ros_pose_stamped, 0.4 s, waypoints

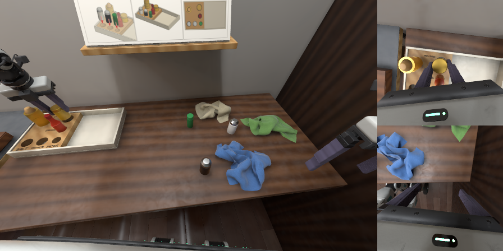R 328 -388 958, 0 -1 -100, 0 -100 1, 128. L 571 606 891, 24 11 -96, 42 -91 0, 45. Base. Head 3 49. Camera 148 4 1304, 66 3 -75, 5 -100 0
right_pose: {position: {x: 0.3278, y: -0.3881, z: 0.9579}, orientation: {x: 1.000, y: 0.000, z: 0.000, w: 0.003}}
right_gripper: {position: 0.1280}
left_pose: {position: {x: 0.5708, y: 0.6055, z: 0.8912}, orientation: {x: -0.968, y: -0.215, z: -0.130, w: 0.029}}
left_gripper: {position: 0.0447}
base: {forward: 0.0000, left: 0.0000, turn_left: 0.000}
head: {pan: 0.052, tilt: 0.850}

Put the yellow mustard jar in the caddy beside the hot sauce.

right_pose: {position: {x: 0.3278, y: -0.3882, z: 0.9579}, orientation: {x: 1.000, y: 0.000, z: 0.000, w: 0.003}}
left_pose: {position: {x: 0.5710, y: 0.6046, z: 0.8874}, orientation: {x: -0.967, y: -0.215, z: -0.130, w: 0.029}}
left_gripper: {position: 0.0249}
head: {pan: 0.050, tilt: 0.848}
